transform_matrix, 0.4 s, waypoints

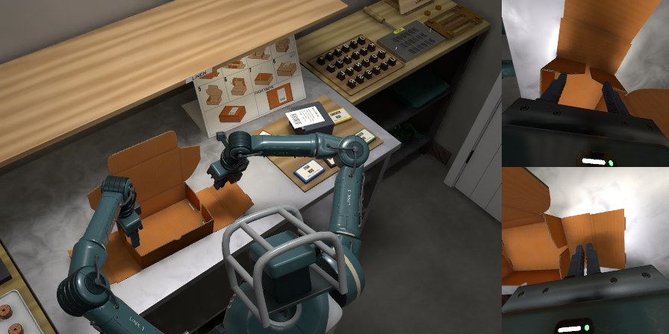R 478 -174 97, 25 12 -96, 0 -99 -12, 6. L 491 129 86, 1 -4 -100, 100 0 1, 67. Base. Camera -332 475 1377, 48 -45 -75, -63 -77 7
right matrix: 0.969 0.004 0.247 0.478 -0.026 -0.993 0.115 -0.174 0.245 -0.118 -0.962 0.097; gripper: 0.006
left matrix: -0.003 1.000 0.008 0.491 0.999 0.003 -0.043 0.129 -0.043 0.008 -0.999 0.086; gripper: 0.067
base: 0.000 0.000 0.000

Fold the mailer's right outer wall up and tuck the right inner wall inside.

right matrix: 0.982 -0.022 0.187 0.476 -0.062 -0.976 0.210 -0.260 0.177 -0.217 -0.960 0.082; gripper: 0.001
left matrix: -0.005 1.000 0.009 0.489 0.999 0.005 -0.041 0.130 -0.041 0.009 -0.999 0.075; gripper: 0.059
